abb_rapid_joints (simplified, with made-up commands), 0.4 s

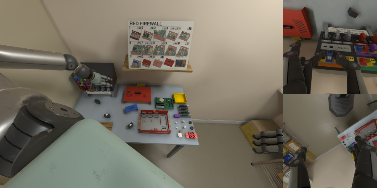R joints 152 53 -126 131 -81 37 70, 384 -270 1329, 0 0 -100, 0 100 0, 126, tips 0 -75 145, 23 74 147, 0 74 147, -23 74 147. L joints 29 109 -60 115 -31 -16 40, 423 622 1111, 47 24 -85, -51 86 -4, 10, tips 0 15 145, 23 -82 144, 0 -13 147, -23 -78 145. Torso joints 933. Base. Camera 117 45 1656, 53 36 -76, 56 -83 0
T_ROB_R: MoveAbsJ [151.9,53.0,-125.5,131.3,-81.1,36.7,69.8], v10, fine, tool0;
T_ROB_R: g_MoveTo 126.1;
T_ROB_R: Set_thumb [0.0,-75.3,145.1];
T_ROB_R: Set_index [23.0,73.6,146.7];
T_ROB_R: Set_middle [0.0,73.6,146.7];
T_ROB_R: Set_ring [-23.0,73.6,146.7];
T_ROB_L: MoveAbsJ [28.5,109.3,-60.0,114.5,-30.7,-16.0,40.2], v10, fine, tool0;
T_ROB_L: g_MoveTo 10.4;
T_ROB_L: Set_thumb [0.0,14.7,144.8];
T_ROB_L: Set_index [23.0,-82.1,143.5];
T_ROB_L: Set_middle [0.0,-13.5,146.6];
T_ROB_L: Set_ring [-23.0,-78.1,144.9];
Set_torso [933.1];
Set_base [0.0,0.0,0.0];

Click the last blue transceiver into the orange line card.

T_ROB_L: g_MoveTo 14.1;
T_ROB_L: Set_thumb [0.0,16.7,145.1];
T_ROB_L: Set_index [23.0,-82.2,143.6];
T_ROB_L: Set_middle [0.0,-15.4,146.9];
T_ROB_L: Set_ring [-23.0,-79.1,144.9];
Set_base [-0.2,0.0,0.0];
